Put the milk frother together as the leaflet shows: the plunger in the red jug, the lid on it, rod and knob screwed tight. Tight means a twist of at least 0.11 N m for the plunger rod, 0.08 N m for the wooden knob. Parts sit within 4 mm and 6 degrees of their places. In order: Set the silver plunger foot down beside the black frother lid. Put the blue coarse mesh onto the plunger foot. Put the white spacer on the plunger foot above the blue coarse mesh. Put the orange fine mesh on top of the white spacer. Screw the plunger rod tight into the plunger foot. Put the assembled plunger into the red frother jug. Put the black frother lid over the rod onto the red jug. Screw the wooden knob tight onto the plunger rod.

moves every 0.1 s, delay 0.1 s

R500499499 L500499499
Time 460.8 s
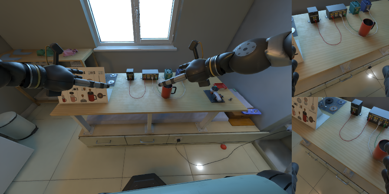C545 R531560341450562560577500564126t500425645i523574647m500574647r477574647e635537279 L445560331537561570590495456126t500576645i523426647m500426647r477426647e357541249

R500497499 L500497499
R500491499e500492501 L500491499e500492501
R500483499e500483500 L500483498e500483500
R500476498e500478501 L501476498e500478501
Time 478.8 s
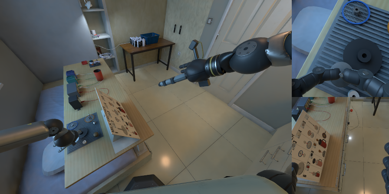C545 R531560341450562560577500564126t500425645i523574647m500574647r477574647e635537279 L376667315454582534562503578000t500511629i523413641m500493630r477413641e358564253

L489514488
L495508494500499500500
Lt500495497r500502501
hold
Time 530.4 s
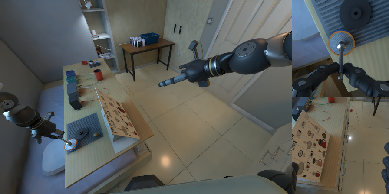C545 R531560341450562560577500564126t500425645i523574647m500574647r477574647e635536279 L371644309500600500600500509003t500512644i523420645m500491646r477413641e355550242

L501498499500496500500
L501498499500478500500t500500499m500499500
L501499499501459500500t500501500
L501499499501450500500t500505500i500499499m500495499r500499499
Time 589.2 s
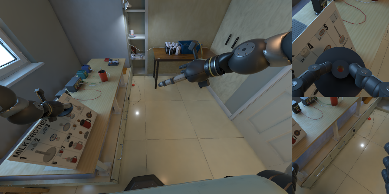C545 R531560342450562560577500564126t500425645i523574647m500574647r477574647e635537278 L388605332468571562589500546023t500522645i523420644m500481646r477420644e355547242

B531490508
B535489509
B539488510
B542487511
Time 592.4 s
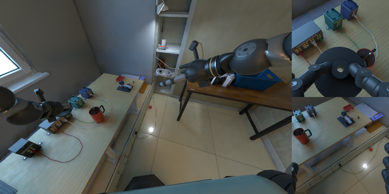C545 R531560341450562560577500564126t500425645i523574647m500574647r477574647e635537276 L388605331468571562589500546023t500522645i523420644m500481646r477420644e355547240

B521493505
B516495504
B511496503
B507498502
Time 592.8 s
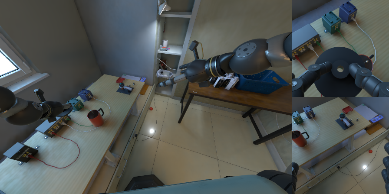C546 R531560341450562560577500564126t500425645i523574647m500574647r477574647e635537277 L388605331468572562589500546023t500522645i523420644m500481646r477420644e355547240

hold
hold
L500501498
L501509499
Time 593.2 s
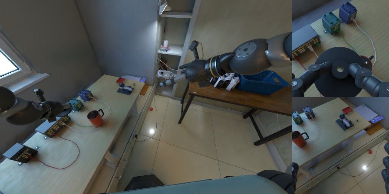C545 R531560341450562560577500564126t500425645i523574647m500574647r477574647e635537278 L388605331468571562589500546023t500522645i523420644m500481646r477420644e355547242

L501520499
L500531499
L500537498
L501536497m500510497
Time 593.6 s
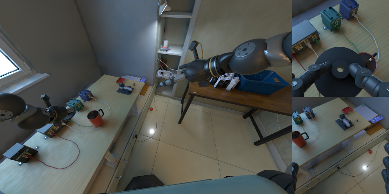C545 R531560341450562560577500564126t500425645i523574647m500574647r477574647e635537278 L388616331468572562589500546023t500522645i523420644m500481646r477420644e355549241

L501532496t500493498i500501500m500512496r500501500
L501523497t500492497m500514495
L501515498t500490497i500501501m500515495r500501501
L501507499t500492497i500501501m500513495r500501501
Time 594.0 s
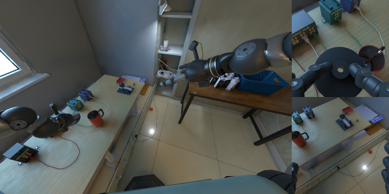C545 R531560341450562560577500564126t500425645i523574647m500574647r477574647e635537279 L388628331468572562589500546022t500522645i523421644m500481646r477421644e355553241

Lt500495499m500508498
L500499499500501500500r500500499
Li500499499r500499499
Lm500508497r500498499
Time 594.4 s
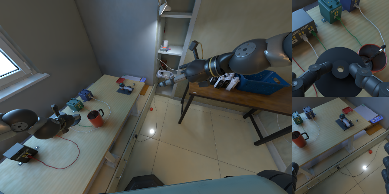C545 R531560341450562560577500564126t500425645i523574647m500574647r477574647e635537278 L388630331468572562589500545023t500522645i523422645m500481646r477422645e355554240

L502499500
L507499509
L513499519
L520499530501500500500e511490550
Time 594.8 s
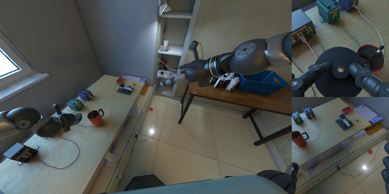C545 R531560341450562560577500564126t500425645i523574647m500574647r477574647e635537279 L390630334468572562589500545023t500522645i523421644m500481646r477420644e355554243

L524499536
L523502535t500494498m500509497
L521506529m500508497
L516505521501500500500i500499500
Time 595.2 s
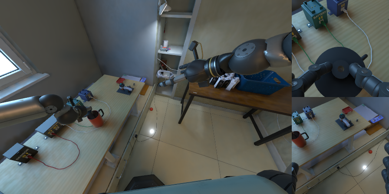C545 R531561341450562560577500564126t500425645i523574647m500574647r477574647e635537278 L399631348468571563589500545023t500522645i523421644m500481646r477420644e361551264

L510503514
L504504506t500495498
L502505501
L500505499
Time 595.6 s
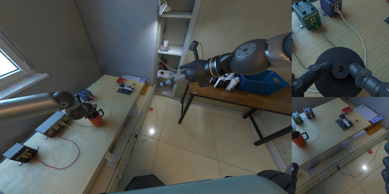C545 R531560341450562560577500564126t500425645i523574647m500574647r477574647e635537278 L403634354468571563589499546023t500522645i523419644m500481646r477420644e366551273

L500504499m500508498
L500502499
L500500499
hold
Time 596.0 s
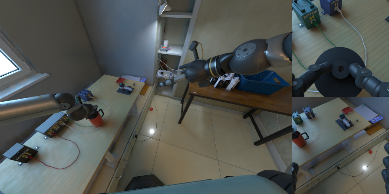C545 R531560341450562560577500564126t500425645i523574647m500574647r477574647e635537278 L403635354468571563589499545023t500522645i523420644m500481646r477420644e366552273

hold
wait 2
L499500499
L499501500501500501500
L499503500
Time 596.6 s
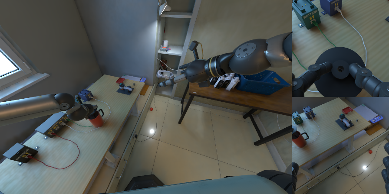C545 R531560341450562560577500564126t500425645i523574647m500574647r477574647e635537278 L403636354468571563589499545023t500522645i523420644m500481646r477420644e366553273

L500504499
L500504499
L500504499
L500505499
